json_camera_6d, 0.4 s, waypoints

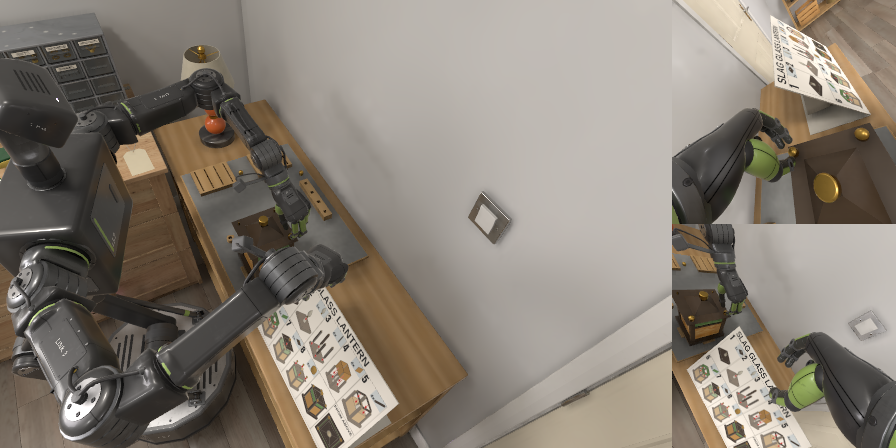R -43 116 794, -8 61 79, 51 -66 56, 41, tips 15 19 124, 24 75 126, 6 75 125, -10 41 66, -22 39 59. L -127 17 1133, -7 61 79, -71 -59 39, 19, tips 15 -30 124, 24 -64 125, 6 -64 125, -10 -40 66, -21 -39 59. Base. Camera 1130, 8 -62 -78
{"right": {"position": [-0.043, 0.116, 0.794], "rotation": [-0.857, -0.447, 0.255, 0.508, -0.656, 0.559], "gripper": 0.041, "thumb": [0.015, 0.019, 0.124], "index": [0.024, 0.075, 0.126], "middle": [0.006, 0.075, 0.125], "ring": [-0.010, 0.041, 0.066], "little": [-0.022, 0.039, 0.059]}, "left": {"position": [-0.127, 0.017, 1.133], "rotation": [-0.704, 0.525, -0.478, -0.706, -0.589, 0.393], "gripper": 0.019, "thumb": [0.015, -0.030, 0.124], "index": [0.024, -0.064, 0.125], "middle": [0.006, -0.064, 0.125], "ring": [-0.010, -0.040, 0.066], "little": [-0.021, -0.039, 0.059]}, "base": [0.000, 0.000, 0.000]}

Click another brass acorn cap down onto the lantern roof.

{"right": {"position": [-0.043, 0.116, 0.794], "rotation": [-0.857, -0.447, 0.255, 0.508, -0.656, 0.559], "gripper": 0.041, "thumb": [0.014, 0.019, 0.124], "index": [0.024, 0.075, 0.126], "middle": [0.006, 0.075, 0.125], "ring": [-0.010, 0.041, 0.066], "little": [-0.021, 0.039, 0.058]}, "left": {"position": [-0.127, 0.018, 1.134], "rotation": [-0.704, 0.525, -0.478, -0.706, -0.589, 0.393], "gripper": 0.019, "thumb": [0.015, -0.030, 0.124], "index": [0.024, -0.065, 0.125], "middle": [0.006, -0.064, 0.125], "ring": [-0.010, -0.040, 0.066], "little": [-0.021, -0.039, 0.059]}, "base": [0.000, 0.000, 0.000]}
